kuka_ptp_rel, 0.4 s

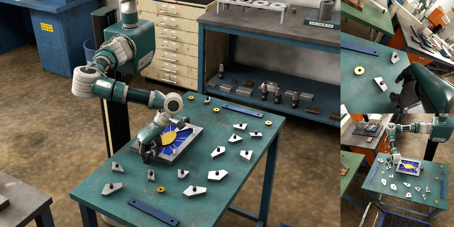R joints 116 71 -127 100 -102 109 -29, 417 -465 81, -1 0 -100, -59 -80 0, 15, tips 15 26 125, 15 68 126, 6 43 71, -10 41 64, -22 39 58. Torso joints 648. Base. Camera 1051 -1426 993, -42 74 -53, 88 48 -3

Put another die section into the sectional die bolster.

PTP_REL {A1 -4.15, A2 -1.77, A3 -0.20, A4 -6.86, A5 0.23, A6 -4.24, A7 -1.16}
GRIP(14.9)
SET_middle({middle_x 0.2, middle_y 0.8, middle_z 2.0})
SET_ring({ring_x 0.0, ring_y 0.1, ring_z 1.1})
SET_little({little_x 0.3, little_y -0.6, little_z 1.0})
